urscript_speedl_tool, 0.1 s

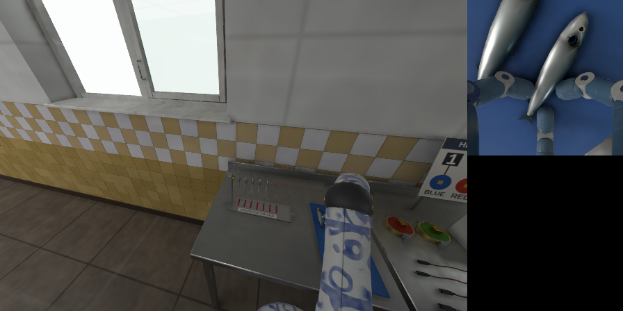R 486 691 448, 0 100 0, 98 0 -22, 26, tips 0 -21 133, 18 10 133, -18 11 133. Base. Camera 1578, 0 54 84, 100 0 0

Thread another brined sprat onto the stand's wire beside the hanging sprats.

speedl(in_tool([0.000, 0.000, 0.000, 0.00, 0.00, 0.00]), a=5)
rq_move(216)
set_thumb([0.000, -0.045, 0.001])
set_index([0.031, 0.007, 0.001])
set_middle([0.000, 0.000, 0.000])
set_base([0.000, 0.000, 0.00])
